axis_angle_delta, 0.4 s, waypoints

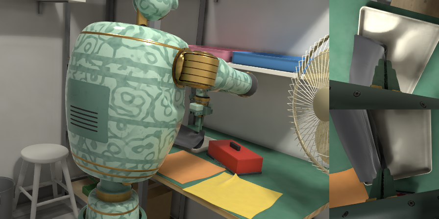R 527 -9 89, -1 2 -100, 98 -21 -1, 2. L 557 163 88, 0 -1 -100, 98 -20 0, 3. Base. Camera -821 -767 519, 80 56 -22, 59 -80 8

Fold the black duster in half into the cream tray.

right position: 2.5 -0.5 -1.9; rotation: 0.10 -0.97 0.20 0.2; gripper: 0.0
left position: 2.6 -0.6 -1.9; rotation: -0.04 -1.00 0.09 0.2; gripper: 0.5
base: 0.0 0.0 0.0
